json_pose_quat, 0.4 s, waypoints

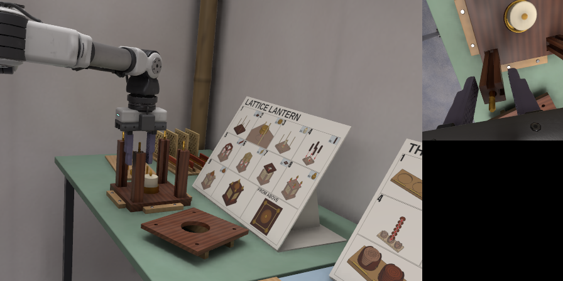R 537 -189 124, 0 0 -100, 100 2 0, 40. Base. Camera 160 -1197 420, 48 85 -22, 88 -47 9
{"arm": {"position": [0.537, -0.189, 0.124], "rotation": [0.002, 0.698, 0.716, -0.001], "gripper": 0.040}, "base": [0.000, 0.000, 0.000]}

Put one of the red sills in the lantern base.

{"arm": {"position": [0.542, -0.184, 0.177]}}
